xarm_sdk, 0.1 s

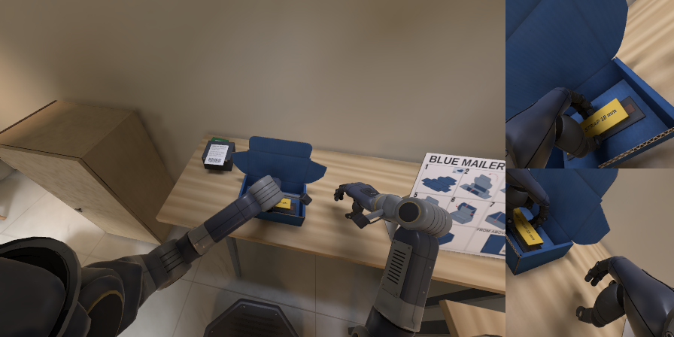R 468 -226 88, 13 5 -99, 91 38 14, 45, tips 15 17 125, 23 77 125, 6 77 125, -10 40 66, -22 39 60. L 484 3 36, 0 0 -100, -100 4 0, 34, tips 15 -22 124, 23 -71 125, 6 -70 125, -10 -43 56, -22 -42 51. Base. Camera 110 13 630, 65 11 -75, 16 -99 0
right.set_servo_cartesian([467.6, -225.9, 88.1, 172.0, 0.1, 112.6])
right.set_gripper_position(401)
right.move_thumb(15.0, 16.6, 124.8)
right.move_index(23.5, 77.0, 125.4)
right.move_middle(6.4, 76.8, 125.5)
right.move_ring(-9.7, 40.2, 66.4)
right.move_little(-21.6, 39.0, 59.7)
left.set_servo_cartesian([484.4, 3.4, 36.4, 180.0, -0.1, -92.3])
left.set_gripper_position(300)
left.move_thumb(14.9, -21.6, 124.3)
left.move_index(23.3, -70.5, 125.1)
left.move_middle(6.3, -70.4, 124.9)
left.move_ring(-10.0, -43.3, 55.8)
left.move_little(-21.7, -41.7, 50.8)
base.move(0.0, 0.0, 0.0)

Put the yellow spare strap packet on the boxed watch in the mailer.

right.set_servo_cartesian([467.8, -226.1, 88.0, 172.0, 0.2, 112.6])
right.set_gripper_position(395)
right.move_thumb(15.2, 16.8, 124.3)
right.move_index(23.3, 77.6, 125.0)
right.move_middle(6.3, 77.0, 125.4)
right.move_ring(-9.8, 40.4, 65.7)
right.move_little(-21.5, 39.1, 59.5)
left.set_servo_cartesian([483.9, 2.8, 33.1, 180.2, -0.1, -92.3])
left.set_gripper_position(166)
left.move_thumb(17.2, -47.6, 116.8)
left.move_index(22.6, -58.6, 122.3)
left.move_middle(5.8, -58.4, 120.9)
left.move_ring(-10.4, -42.9, 55.6)
left.move_little(-21.2, -41.3, 51.2)
